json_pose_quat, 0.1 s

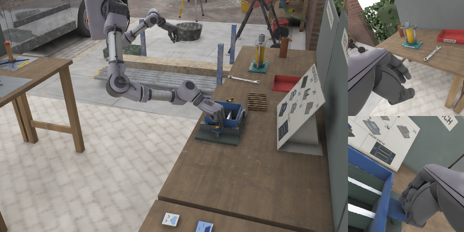R 421 -594 81, 23 -25 -94, 65 -68 34, 0, tips 21 44 80, 20 45 124, 5 43 74, -11 40 66, -27 38 59. L 471 302 212, 17 -34 -93, -95 -32 -5, 20, tips 16 -30 124, 22 -65 125, 5 -64 126, -12 -65 122, -32 -65 109. Base. Camera -120 -1809 890, 22 84 -50, 96 -27 -3
{"right": {"position": [0.421, -0.594, 0.081], "rotation": [0.160, 0.914, 0.367, 0.064], "gripper": 0.000, "thumb": [0.021, 0.044, 0.080], "index": [0.020, 0.045, 0.124], "middle": [0.005, 0.043, 0.074], "ring": [-0.011, 0.040, 0.066], "little": [-0.027, 0.038, 0.059]}, "left": {"position": [0.471, 0.302, 0.212], "rotation": [0.089, 0.794, -0.576, 0.171], "gripper": 0.020, "thumb": [0.016, -0.030, 0.124], "index": [0.022, -0.065, 0.125], "middle": [0.005, -0.064, 0.126], "ring": [-0.012, -0.065, 0.122], "little": [-0.032, -0.065, 0.109]}, "base": [0.000, 0.000, 0.000]}

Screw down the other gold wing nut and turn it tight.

{"right": {"position": [0.412, -0.619, 0.081], "rotation": [0.161, 0.914, 0.367, 0.063], "thumb": [0.021, 0.044, 0.081], "index": [0.020, 0.047, 0.125], "middle": [0.005, 0.043, 0.075], "ring": [-0.011, 0.040, 0.067], "little": [-0.027, 0.038, 0.060]}, "left": {"position": [0.471, 0.301, 0.212], "rotation": [0.090, 0.794, -0.576, 0.171], "thumb": [0.015, -0.029, 0.125], "middle": [0.005, -0.065, 0.126], "ring": [-0.013, -0.065, 0.122]}}
